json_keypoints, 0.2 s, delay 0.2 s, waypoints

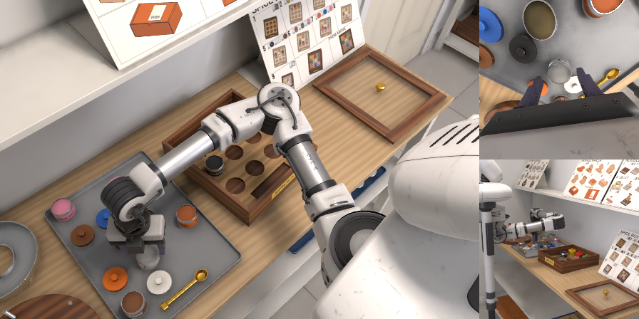R 621 209 65, 0 1 -100, -71 -71 -1, 66. Base. Camera 205 351 967, 39 -42 -82, -73 -68 1
{"arm": {"points": [621.4, 208.2, 185.4, 651.7, 239.6, 65.6, 590.8, 178.7, 65.1]}, "base": [0.0, 0.0, 0.000]}

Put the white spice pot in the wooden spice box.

{"arm": {"points": [619.9, 209.2, 151.4, 636.2, 227.0, 31.6, 603.7, 194.2, 31.2]}, "base": [-0.2, -0.4, 0.000]}
